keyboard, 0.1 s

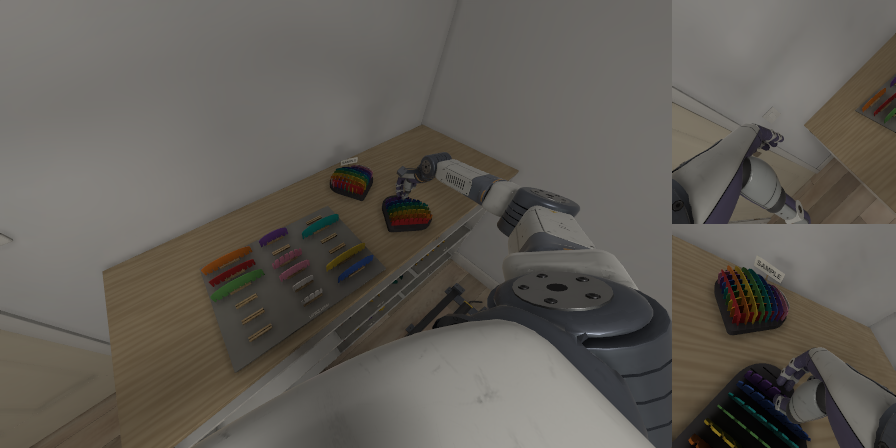R 266 624 663, -5 99 -12, -22 11 97, 13, tips 15 37 124, 21 66 125, 4 66 126, -10 41 67, -21 38 63. L -596 198 -29, 0 100 0, 44 0 -90, 96, tips 15 12 123, 21 -106 124, 4 -106 125, -13 -107 122, -28 -104 102. Base. Head -26 50. Camera 687, 0 77 64, 100 0 0

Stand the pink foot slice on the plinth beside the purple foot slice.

R> r8 x1
